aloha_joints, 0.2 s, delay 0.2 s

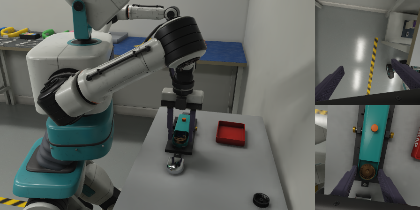R joints 122 16 -118 112 -65 64 8, 367 -41 863, 0 0 -100, 96 -27 0, 57. L joints -16 109 21 102 109 -90 19, 387 454 940, 0 0 -100, 0 -100 0, 128. Torso joints 267. Base. Camera 224 -868 1373, 7 90 -43, 100 -7 1
[-0.271, 1.904, 0.367, 1.789, 1.900, -1.577, 0.326, 1.00, 2.133, 0.280, -2.058, 1.947, -1.133, 1.118, 0.134, 0.44, 0.267, 0.000, 0.000, 0.000]

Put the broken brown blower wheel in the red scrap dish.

[-0.265, 1.900, 0.365, 1.792, 1.898, -1.581, 0.328, 1.00, 2.153, 0.290, -2.038, 1.946, -1.110, 1.143, 0.126, 0.22, 0.267, 0.000, 0.000, 0.000]
